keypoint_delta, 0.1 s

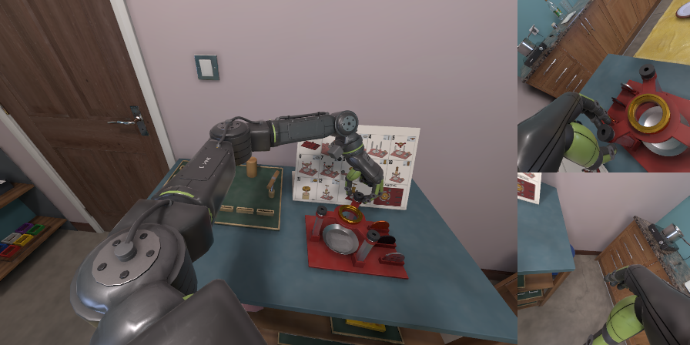R 496 319 -63, 0 100 0, 77 0 63, 96, tips 15 -12 123, 21 106 124, 4 106 125, -13 107 122, -28 104 102. L 296 418 422, -1 100 1, -85 -1 53, 30, tips 14 -24 124, 24 -70 126, 6 -69 125, -10 -40 61, -22 -40 55. Base. Head 51 38. Camera 571, 0 62 79, 100 0 0

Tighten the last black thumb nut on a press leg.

R500500500 L499499501502501478506499515t500500500i500500500m500500500r499500502l501501502 B500500500
